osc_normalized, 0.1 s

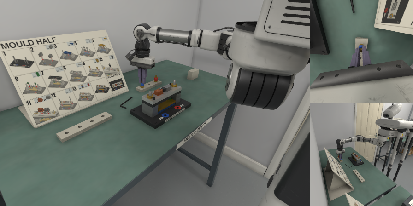R 769 -151 51, 0 1 -100, 94 35 0, 8. Base. Camera 138 403 418, 60 -62 -51, -70 -71 4

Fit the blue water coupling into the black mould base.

[0.000, 0.000, 0.084, 0.000, 0.000, 0.000, 1.00, 0.000, 0.000, 0.000]
